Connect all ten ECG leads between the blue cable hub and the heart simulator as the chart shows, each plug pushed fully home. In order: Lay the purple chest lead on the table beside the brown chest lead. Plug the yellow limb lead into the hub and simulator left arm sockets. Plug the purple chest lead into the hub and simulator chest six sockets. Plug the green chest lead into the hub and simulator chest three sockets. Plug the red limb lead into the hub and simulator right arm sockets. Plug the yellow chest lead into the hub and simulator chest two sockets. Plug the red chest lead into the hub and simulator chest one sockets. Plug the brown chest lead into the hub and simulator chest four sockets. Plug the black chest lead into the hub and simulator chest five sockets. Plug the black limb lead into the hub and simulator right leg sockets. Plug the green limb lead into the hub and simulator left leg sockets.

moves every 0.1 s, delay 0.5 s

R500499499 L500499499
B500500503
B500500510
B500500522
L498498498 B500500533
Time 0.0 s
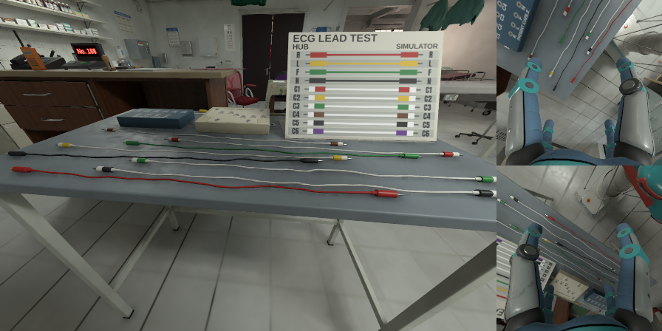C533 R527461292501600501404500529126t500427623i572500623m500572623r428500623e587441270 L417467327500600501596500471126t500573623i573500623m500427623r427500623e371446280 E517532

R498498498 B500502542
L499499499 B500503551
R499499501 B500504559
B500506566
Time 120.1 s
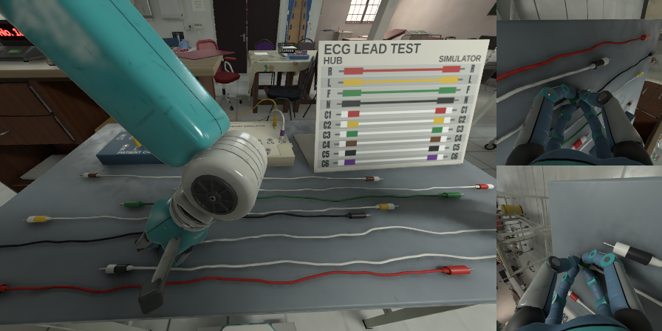C542 R639569288561579510434543562010t500492623i515500623m500515623r492500623e640466263 L466569282438578506438456435009t500509624i515500622m500486622r492500623e450475293 E498541

Rt500527476m500465468r536500461 Lt500474477r535500462
Rt500525478m500465468r536500463 Lm500535468r535500463
R500502499 L501501500t500475478
R500496499 L501496500
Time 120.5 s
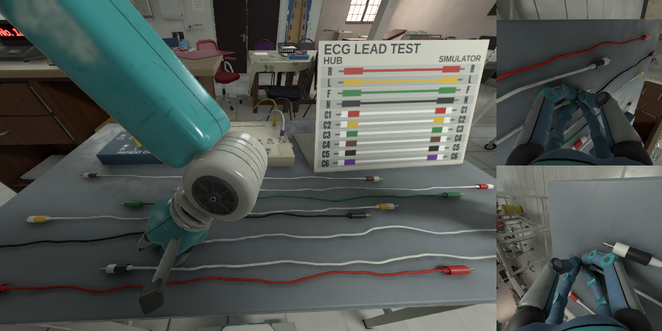C542 R639569288561578510434543562007t500494623i514500622m500514622r494500623e640466263 L466569282438578506438456435006t500507623i514500621m500488622r494500623e451475293 E498541

R499489500 L501488501
R498475504t500522482i467500472m500467472r534500467 L502474504500500499500t500477481i467500472m500533471r533500467
R495464507t500517488i473500480m500473480r528500476 L504464506t500482487i473500481m500526480r527500477
R493462509m500473481r528500477 L506462510
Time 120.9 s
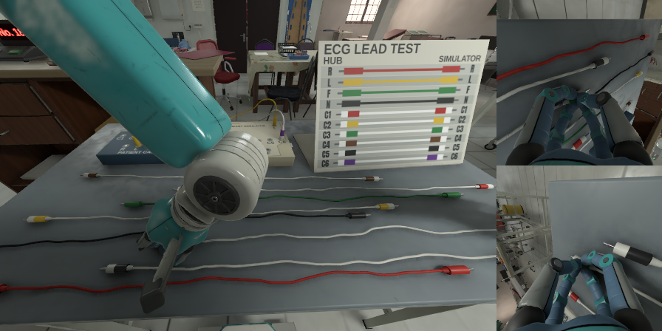C542 R639569288562578510435544562003t500496621i513500622m500512621r495500622e640466263 L466569282438578506438456435003t500505621i514500621m500489621r496500622e451475293 E498541

R493466511 L507466512
R495479508 L505479508
Rm500473480
L500498500
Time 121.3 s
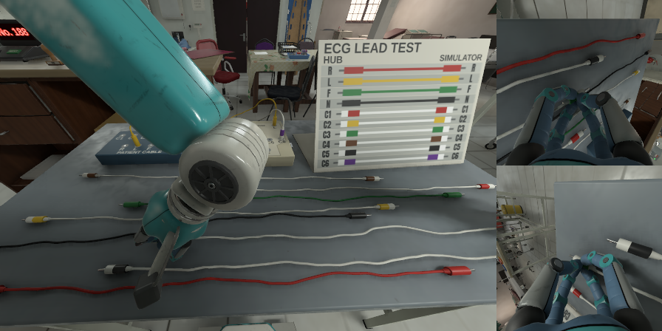C542 R639564289561579510434544561002t500497620i512500622m500512621r495500622e640463260 L466564283438579506438456435002t500505621i514500621m500489621r496500622e449471294 E498541

hold
R498497501 L499497501
R488487509501501502500e496493505 L496488509501499498500
R476476518503503505500e493487508 L492479518502498495500
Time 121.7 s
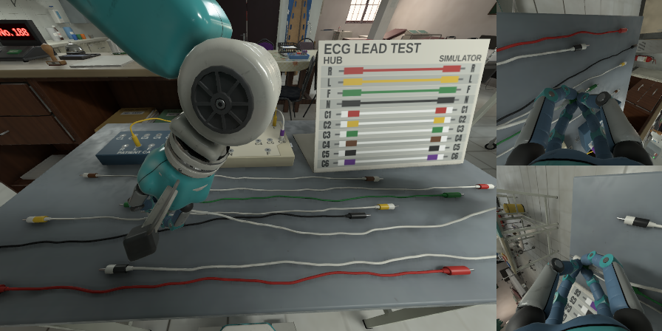C542 R636552293561579510434543562002t500497621i513500622m500512622r494500622e642456257 L469551287439579506438457435003t500505621i514500621m500489621r496500622e447462294 E498541

R468470523504506508500 L488473524503498492500
R465467525505508510500 L487470526504497490500e464471498
R464466526507509512500 L488469527504496488500e461471495
R463465528508510513500 L487467529505496486500e458471491
R461464529508510514500 L486466530505496485500
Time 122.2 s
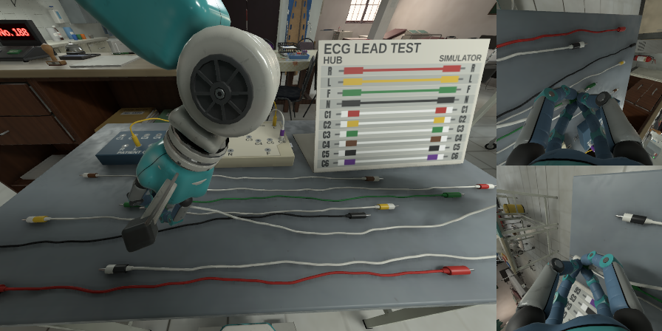C542 R634550295560579510434542562002t500497621i513500622m500512622r494500622e641454258 L468549289439579506438457435003t500505621i514500621m500489621r496500622e445460295 E498541

R459463529509511515500 L485466530505495485500
R457464530509512516500 L484465532506494484500
R454466530509512516500 L483465533506494483500
R450467531510513517500 L481466535507494482500
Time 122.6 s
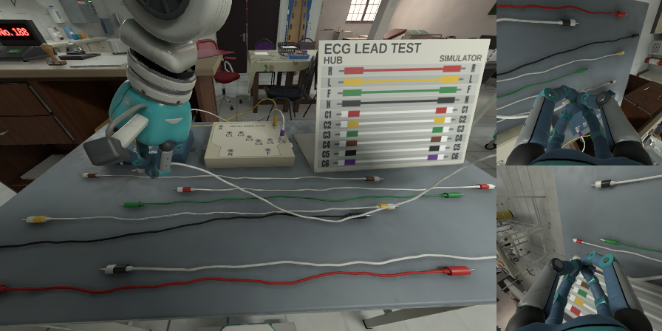C542 R619537305549586511436527572002t500497621i513500622m500512622r494500622e638448261 L463538300451587508435470430003t500505621i514500621m500489621r496500622e431449294 E498541

R448470531511513518500e482493518 L479468536507494482500
R445472531511513518500e480493519 L477469537507494482500
R443475531511513518500e477497522 L475471538507494482500
R441479531511514518500e475499523 L472474539507494481500
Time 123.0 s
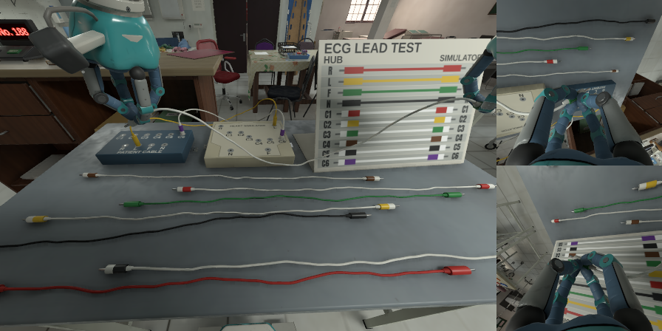C542 R601522319531594515446504584002t500497621i513500622m500512622r494500622e634443265 L458524313472595512436491424003t500505621i514500621m500489621r496500622e412439288 E498541

R439482530511514519500i473500481e473500523 L471478540507494481500
R439485528510513518500t500519485i470500477m500470476r531500472e470503523 L470483540507495482500
R438488528510513518500t500521482i467500473m500467472r534500467e468506523 L469487541506495482500
R438492528510512517500t500523479i464500468m500465468r536500462e464508523 L468494541506494483500
